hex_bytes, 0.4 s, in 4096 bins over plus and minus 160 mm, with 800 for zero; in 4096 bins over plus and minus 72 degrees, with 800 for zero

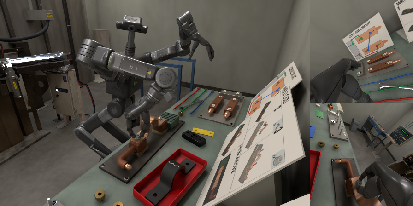R -59 356 532, -1 100 0, -98 -1 -21, 5, tips 15 32 124, 16 60 126, 7 45 62, -10 43 56, -22 42 51. L 258 170 1020, 0 100 0, -96 0 28, 96, tips 15 12 123, 21 -106 124, 4 -106 125, -13 -107 122, -28 -104 102. Base. Camera 437, 0 40 92, 100 -1 0

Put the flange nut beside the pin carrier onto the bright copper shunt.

80B8008018037FD835E697F07848107E78758138008008008008008008008008008018027FF800800800000800800800800800800800800800800800800800800800800800800
